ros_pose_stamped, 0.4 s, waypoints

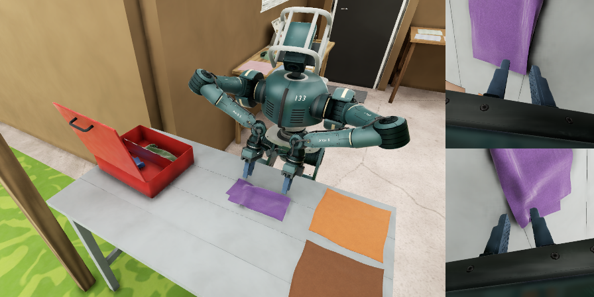R 360 -44 54, 36 -1 -93, 93 -4 36, 31. L 356 132 53, 35 0 -94, -94 -1 -35, 30. Base. Camera 1115 339 833, -66 -45 -60, -55 84 -2
right_pose: {position: {x: 0.3603, y: -0.0443, z: 0.0545}, orientation: {x: 0.710, y: 0.680, z: 0.129, w: 0.130}}
right_gripper: {position: 0.0308}
left_pose: {position: {x: 0.3557, y: 0.1319, z: 0.0530}, orientation: {x: -0.700, y: 0.692, z: -0.126, w: 0.125}}
left_gripper: {position: 0.0303}
base: {forward: 0.0000, left: 0.0000, turn_left: 0.000}

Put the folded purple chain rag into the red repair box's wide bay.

right_pose: {position: {x: 0.3792, y: -0.0195, z: 0.0709}, orientation: {x: 0.857, y: 0.500, z: 0.086, w: 0.090}}
right_gripper: {position: 0.0388}
left_pose: {position: {x: 0.3633, y: 0.1645, z: 0.0789}, orientation: {x: -0.707, y: 0.698, z: -0.086, w: 0.077}}
left_gripper: {position: 0.0393}
base: {forward: 0.0000, left: -0.0002, turn_left: 0.000}
